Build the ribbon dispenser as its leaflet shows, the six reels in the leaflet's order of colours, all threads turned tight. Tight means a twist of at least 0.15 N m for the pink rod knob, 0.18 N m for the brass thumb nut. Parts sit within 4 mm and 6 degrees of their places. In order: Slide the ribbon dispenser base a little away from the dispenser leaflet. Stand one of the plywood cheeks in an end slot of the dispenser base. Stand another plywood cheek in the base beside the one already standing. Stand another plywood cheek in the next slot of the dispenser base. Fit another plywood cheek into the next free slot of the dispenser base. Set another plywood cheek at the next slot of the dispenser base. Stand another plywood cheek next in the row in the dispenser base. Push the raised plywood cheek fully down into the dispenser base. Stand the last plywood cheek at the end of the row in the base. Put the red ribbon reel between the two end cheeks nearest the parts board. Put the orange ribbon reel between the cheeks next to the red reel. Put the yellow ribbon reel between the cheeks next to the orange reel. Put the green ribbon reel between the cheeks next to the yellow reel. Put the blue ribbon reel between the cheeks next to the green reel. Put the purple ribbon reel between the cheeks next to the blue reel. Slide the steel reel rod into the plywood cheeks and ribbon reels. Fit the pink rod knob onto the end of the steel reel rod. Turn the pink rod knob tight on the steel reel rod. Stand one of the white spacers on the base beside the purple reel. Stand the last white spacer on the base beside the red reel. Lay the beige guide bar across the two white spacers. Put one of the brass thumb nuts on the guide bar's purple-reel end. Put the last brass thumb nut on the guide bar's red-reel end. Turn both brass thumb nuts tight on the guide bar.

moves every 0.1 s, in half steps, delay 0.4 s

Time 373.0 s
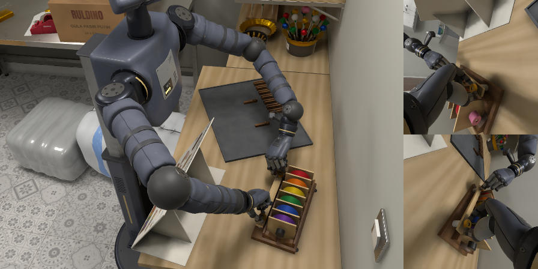C544 R543771436542590486532500595010t514528624i515561625m507544566r490541558l479541553e481665383 L564771481525590464582500558008t515469624i515435625m506456565r490459558l479460552e547706581

R498500503500496500500t500499500i499501500 L498500503500492500500t500501500i500499500r500501501l500501501
R499500502500490500500t500498500i499502500 L496500502500480500500t500503500i500498500
R500500500500482500500t500498500i499504500 L497500501500468500500t500504500i500497500
R500500500500476500500t501497499i500505500m500500502r500500502l500499501 L496500499500460500500
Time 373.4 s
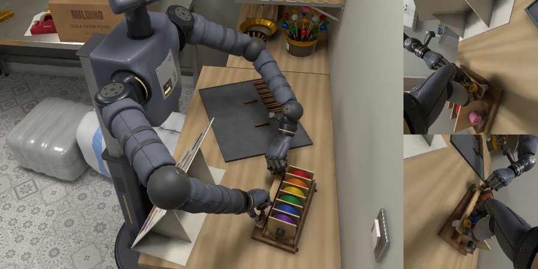C544 R543771436542590486532500595011t514527625i517562625m507544563r491542557l478541551e481665383 L564771481525590465582500558009t515469624i515434625m506456563r490458556l478459551e547706581

R499500497498470499500i500505500m500501503r500500504 L497500498500454500500
R500500493498464499500t502500499m499501504r500499504l501498503e459552489 L498500496500452500500t500503500m500500504r500500502l501501502
R500498493500460500500t501501500i499502500m499500506r500500505l501498503 L496498495500450500500m500500506l501502503
R501498496500458500500m500500502l501499505 L495500497500446500500m500500506r500501506l501501505
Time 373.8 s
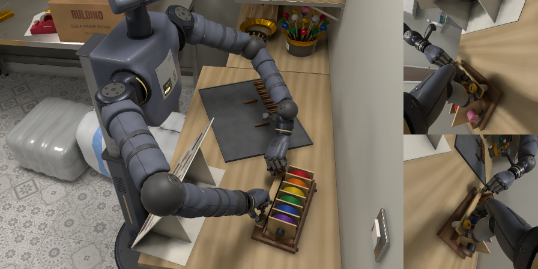C544 R543771437543590490523500597017t514523625i515565625m507544565r491540558l478541552e478669381 L564771482531590470570500571014t515473624i515431625m506457564r490459557l478460552e547706584

R499500497500460500500m500500502r499501503 L498500496498442499500m500500505
R500500500500462500500t500501500m500500502r499500502 L499500494498436499500m500500504r500500503
R500500500499466502500t500505500i500496500m500499504l500500502e522508510 L502498494500434500500t500495500i500506500m500500503r500500503l500500503
R501500498499472502500m500499503r500500501 L502498494500440500500
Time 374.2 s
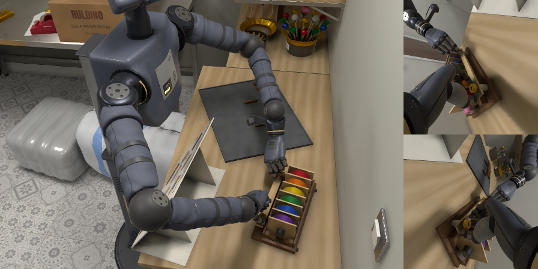C544 R543770436545589501496500600020t515522624i515570625m506544571r491540563l479539556e470679379 L564771482540590483541499591017t515476624i515430626m506457569r490459559l479461554e545706587

R502500497500482500500t500499500i500496500 L502498497499456497500i500506500
R500502500t500498500i500496500 L500500500501478498500t500496500i500500499
R499500502500506500500i500496500 L501500503501506498500t500496500
R499498504500522500500i500496500 L501500506501538498500t500499500i500503499
